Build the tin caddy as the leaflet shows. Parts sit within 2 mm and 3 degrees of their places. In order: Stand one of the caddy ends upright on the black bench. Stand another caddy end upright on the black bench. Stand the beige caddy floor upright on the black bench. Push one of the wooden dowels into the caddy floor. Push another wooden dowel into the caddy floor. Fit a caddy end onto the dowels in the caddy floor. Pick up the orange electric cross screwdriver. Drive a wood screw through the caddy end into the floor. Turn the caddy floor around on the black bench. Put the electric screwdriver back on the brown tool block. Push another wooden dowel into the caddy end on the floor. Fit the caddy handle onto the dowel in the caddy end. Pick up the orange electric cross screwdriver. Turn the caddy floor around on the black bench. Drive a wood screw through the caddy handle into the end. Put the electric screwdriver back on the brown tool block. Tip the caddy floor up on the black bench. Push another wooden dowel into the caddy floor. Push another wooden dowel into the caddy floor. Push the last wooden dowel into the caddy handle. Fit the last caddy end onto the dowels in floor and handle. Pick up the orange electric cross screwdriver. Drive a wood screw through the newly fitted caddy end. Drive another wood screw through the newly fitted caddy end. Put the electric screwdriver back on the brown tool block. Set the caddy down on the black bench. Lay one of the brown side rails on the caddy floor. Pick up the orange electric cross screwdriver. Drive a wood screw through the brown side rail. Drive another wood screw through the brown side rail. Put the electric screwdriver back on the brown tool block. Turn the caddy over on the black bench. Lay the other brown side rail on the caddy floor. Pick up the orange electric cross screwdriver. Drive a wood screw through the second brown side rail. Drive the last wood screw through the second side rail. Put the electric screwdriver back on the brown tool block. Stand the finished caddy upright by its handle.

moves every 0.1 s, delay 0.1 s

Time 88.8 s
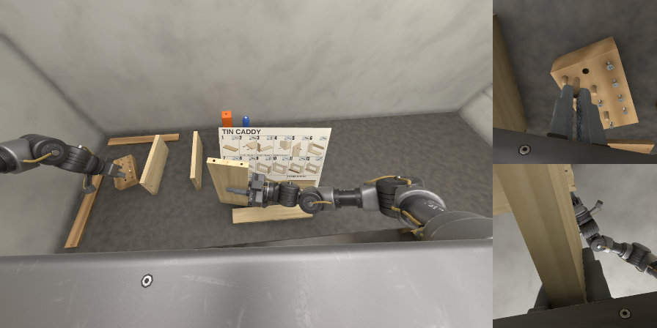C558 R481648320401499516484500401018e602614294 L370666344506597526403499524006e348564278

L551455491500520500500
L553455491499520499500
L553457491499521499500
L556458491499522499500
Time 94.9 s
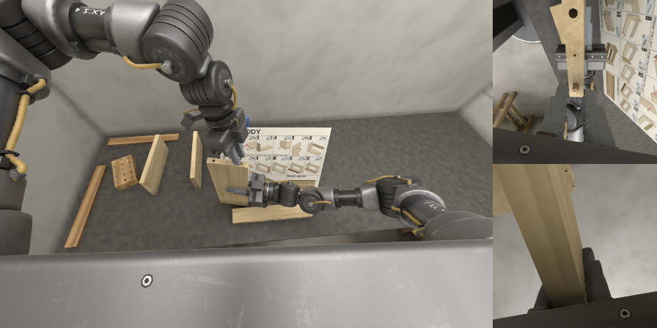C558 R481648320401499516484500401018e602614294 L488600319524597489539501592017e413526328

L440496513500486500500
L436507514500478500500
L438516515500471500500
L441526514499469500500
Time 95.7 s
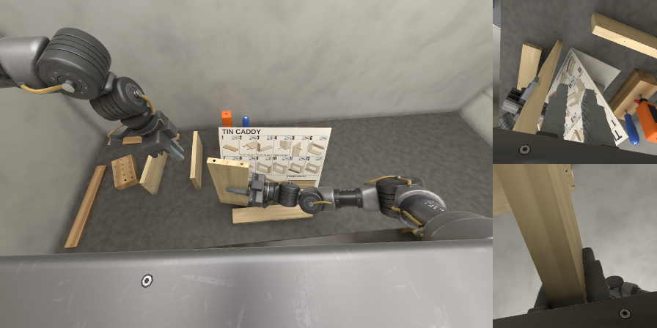C558 R482648320401499516484500401018e602614294 L443616331525597507469501595017e369539308

L443536513500469500500
L443536513501469501500
L443537514501469501500
L443537513501469501500e479518471
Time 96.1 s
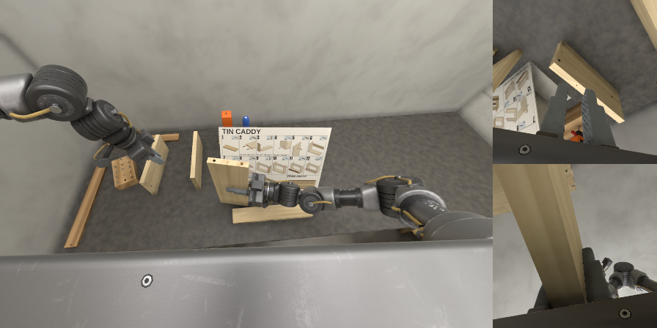C558 R482648320401499516484500401018e603614294 L421630336519597517432501573017e357549295

L443538513500470500500e482515473
L443538513500470500500
L444538513501470501500
L445540512501473501500
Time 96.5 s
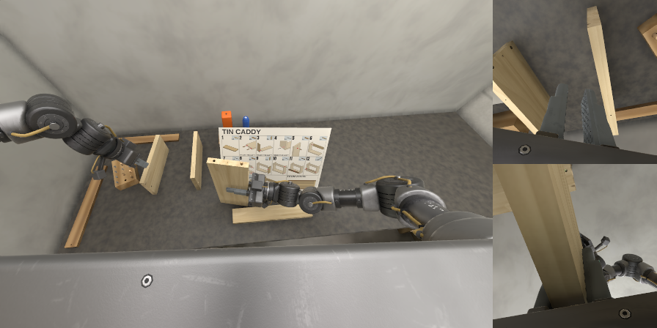C558 R482648320401499516484500401018e602614294 L395648342509597524406500534017e351556286

L447541512501478500500
L449544511500485500500
L454545511501491500500e502516499
L463539509
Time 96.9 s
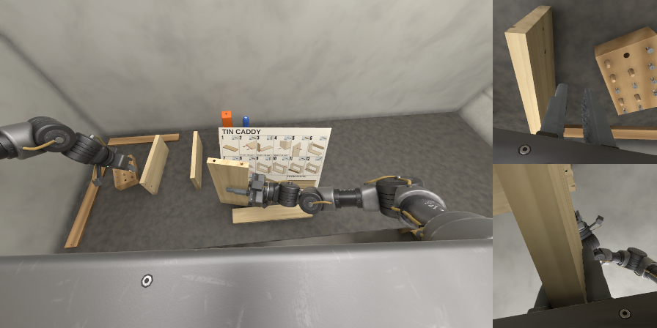C558 R482648320401499516484500401018e603614294 L377663346504597525401500516017e350563283

L474528507
L487514505
hold
hold
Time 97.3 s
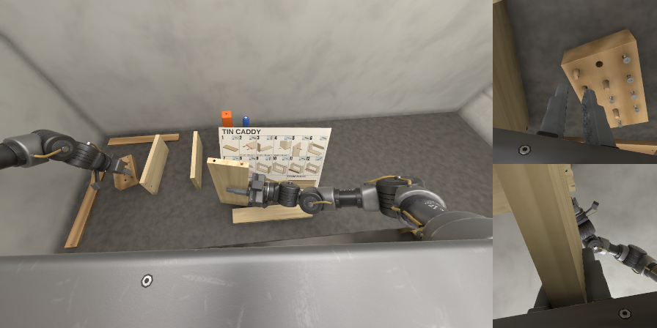C558 R482648320401499516484500401018e602614294 L370671348504597525401500516017e351566284

hold
hold
L500506500
L501511500
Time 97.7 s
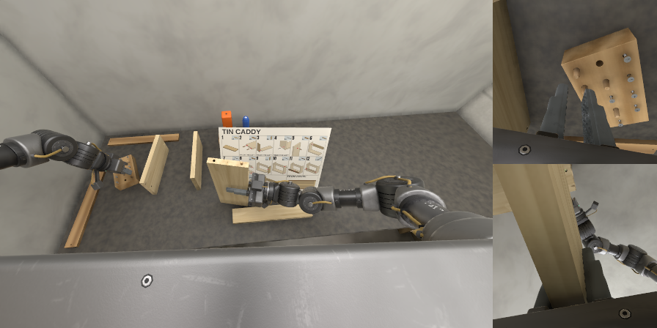C558 R482648320401499516484500401018e602614294 L370671348504597526401500516017e351566284

L501516500
L500516501
L500515500
L500511500
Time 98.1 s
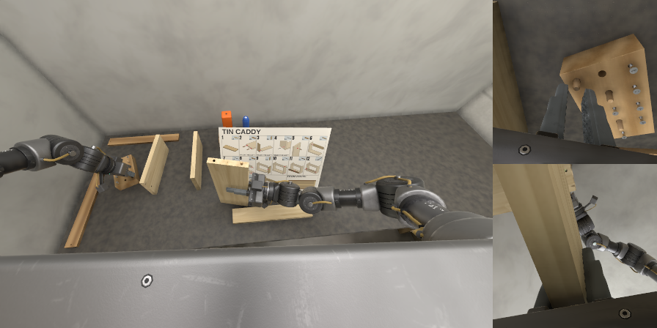C558 R482648320401499516484500401018e602614294 L370677348504597526401500516017e353570285

L500506500
hold
hold
L500500500500500500483
hold
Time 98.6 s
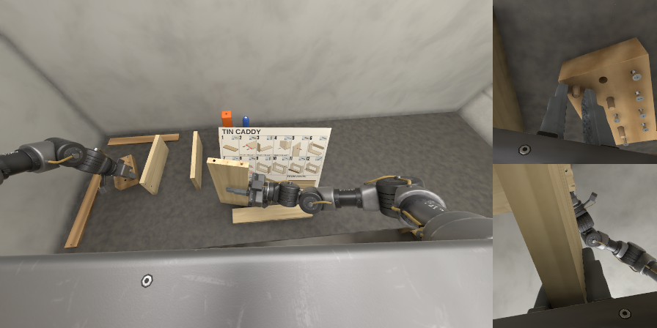C558 R482648320401499516484500401018e602614294 L370679348504597526401500516017e353571286

hold
hold
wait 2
L499494500
L501485500
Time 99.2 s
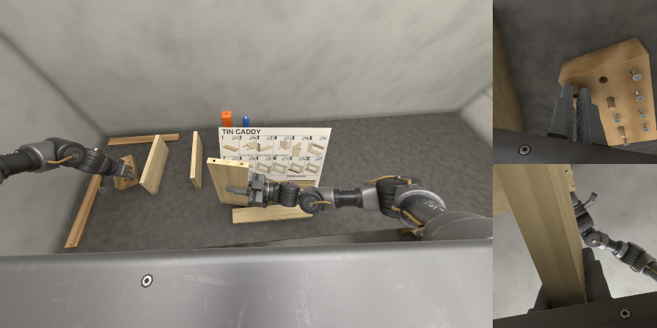C558 R481648320401499516484500401018e602614294 L371679348504597526401500516006e353570285

L506473499500503500500
L514465497499507500500
L528456495499514500500
L539452492500519500500e494474497
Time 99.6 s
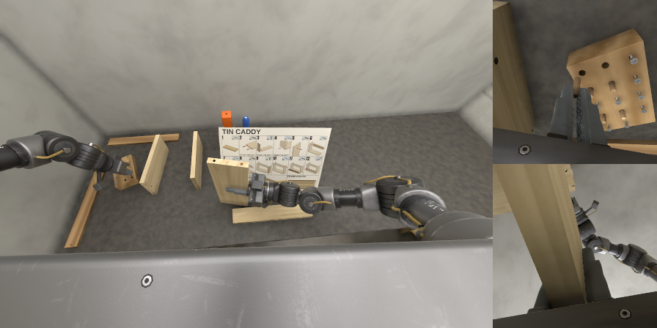C558 R482648320401499516484500401018e602614294 L374667347505597525402500522006e350563283

L547451490500523500500
L551452488499525500500
L554456487499527500500
L557458487499528499500
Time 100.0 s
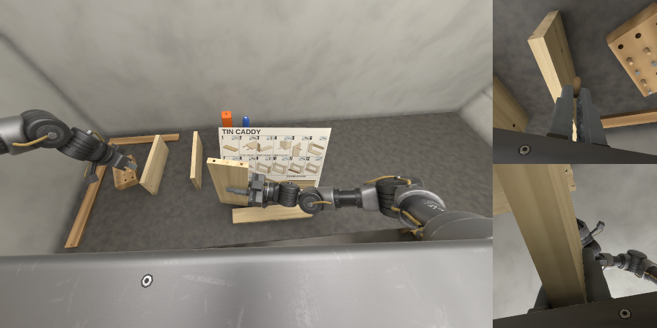C558 R481648320401499516484500401018e602615294 L393648343513597523414499551006e349555284

L557460487499528499500
L557460487499528500500e514478526
L558460486499528500500
R500502500 L558460486499529500500
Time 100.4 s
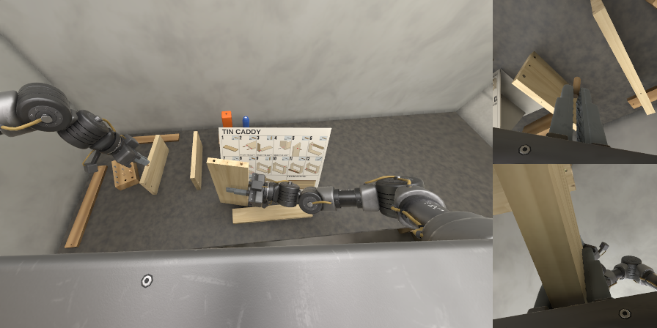C558 R482648320401499516484500401018e603614294 L415631337520597516440499580006e355547293

L559460486499529499500
L558462486499529499500
L558462486500528500500e535470534
L558462486500528500500
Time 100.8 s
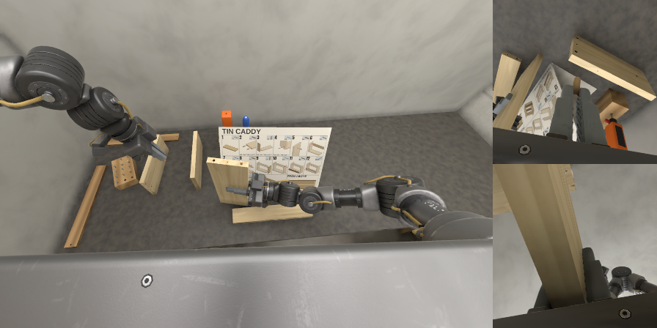C558 R481648320401499516484500401018e602614294 L438615331525597507475500597006e367537306

L559462485500529500500
L558464485499529499500
L558466485499530499500
L555471486499528500500
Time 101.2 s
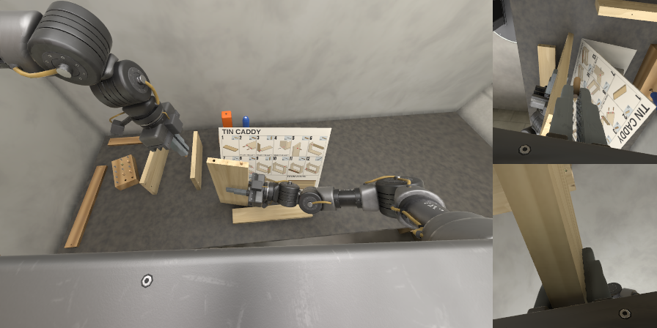C558 R481648320401499516484500401018e602615294 L461600325526597497515500599006e386525318

L542487490500521500500e542484517
L526504494500513499500
L511514497500506499500
L502515499
